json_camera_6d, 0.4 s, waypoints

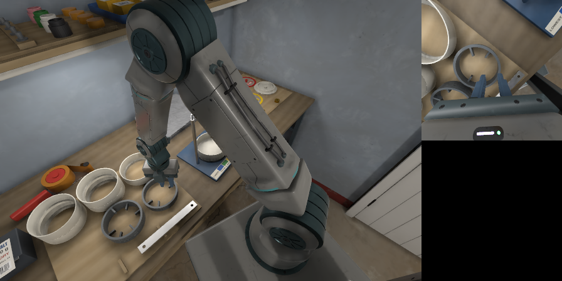R -163 160 727, 3 69 72, 100 1 -5, 26. Base. Camera 736, -3 -69 -73
{"arm": {"position": [-0.163, 0.160, 0.727], "rotation": [0.044, -0.723, 0.690, 0.998, 0.009, -0.055], "gripper": 0.026}, "base": [0.000, 0.000, 0.000]}

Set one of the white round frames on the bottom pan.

{"arm": {"position": [-0.309, 0.191, 0.676], "rotation": [0.044, -0.723, 0.690, 0.998, 0.009, -0.055], "gripper": 0.026}, "base": [0.000, 0.000, 0.000]}
